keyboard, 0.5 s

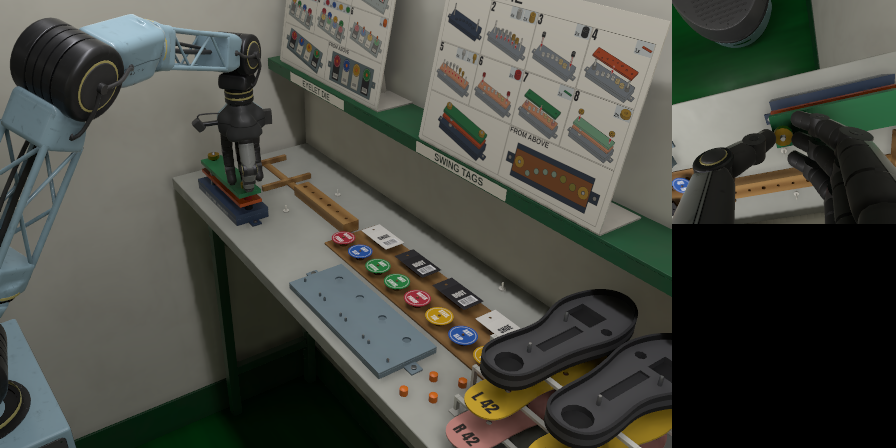R -203 680 1362, 1 100 0, -28 1 96, 20, tips 0 -23 175, 30 17 176, 0 20 177, -30 17 176. Base. Camera 783, 0 51 86, 100 1 0

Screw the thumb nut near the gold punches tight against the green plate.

> d2 f1 e48 x15 thumb 0 -7 4 index 0 2 1 middle 0 3 1 ring 0 2 2
